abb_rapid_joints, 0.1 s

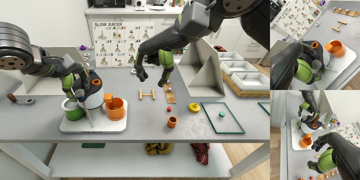R joints 100 35 -60 113 96 -86 27, 386 -44 1128, 0 -1 -100, 57 82 -1, 35, tips 15 22 125, 24 72 126, 7 72 125, -10 40 66, -22 39 60. L joints 119 60 -98 125 83 -72 54, 430 185 1041, -1 0 -100, -96 26 1, 40, tips 15 -19 124, 24 -74 126, 6 -74 125, -10 -40 66, -21 -39 60. Torso joints 360. Base. Head 0 41. Camera 106 1 1337, 75 0 -66, 0 -100 0
T_ROB_R: MoveAbsJ [100.4,35.5,-59.9,113.0,96.3,-86.4,26.6], vmax, fine, tool0;
T_ROB_R: g_MoveTo 34.6;
T_ROB_R: Set_thumb [14.9,22.0,124.7];
T_ROB_R: Set_index [23.7,71.6,125.6];
T_ROB_R: Set_middle [6.8,71.6,125.0];
T_ROB_R: Set_ring [-10.0,40.4,66.0];
T_ROB_R: Set_little [-21.6,39.1,59.6];
T_ROB_L: MoveAbsJ [119.3,59.7,-98.4,125.4,82.9,-72.3,53.7], vmax, fine, tool0;
T_ROB_L: g_MoveTo 39.6;
T_ROB_L: Set_thumb [15.0,-19.4,124.3];
T_ROB_L: Set_index [23.9,-74.0,125.7];
T_ROB_L: Set_middle [6.1,-74.2,125.3];
T_ROB_L: Set_ring [-10.0,-39.9,65.7];
T_ROB_L: Set_little [-21.3,-38.9,59.6];
Set_torso [360.4];
Set_base [0.0,0.0,0.0];
Set_head [0.0,41.3];

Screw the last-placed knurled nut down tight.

T_ROB_R: MoveAbsJ [100.3,35.6,-59.8,113.0,96.3,-86.4,26.6], vmax, fine, tool0;
T_ROB_R: g_MoveTo 35.1;
T_ROB_R: Set_thumb [15.0,22.1,124.7];
T_ROB_R: Set_index [23.7,72.0,125.7];
T_ROB_R: Set_middle [6.8,71.2,125.2];
T_ROB_R: Set_ring [-10.1,40.6,65.9];
T_ROB_R: Set_little [-21.3,39.6,59.1];
T_ROB_L: MoveAbsJ [122.9,50.7,-101.8,126.5,78.2,-86.6,85.9], vmax, fine, tool0;
T_ROB_L: g_MoveTo 40.2;
T_ROB_L: Set_thumb [15.7,-19.3,124.3];
T_ROB_L: Set_index [23.9,-73.9,125.7];
T_ROB_L: Set_middle [6.1,-74.8,125.5];
T_ROB_L: Set_ring [-9.9,-39.7,64.9];
T_ROB_L: Set_little [-21.1,-38.9,59.8];
Set_base [0.0,0.1,0.0];
Set_head [-0.1,41.4];
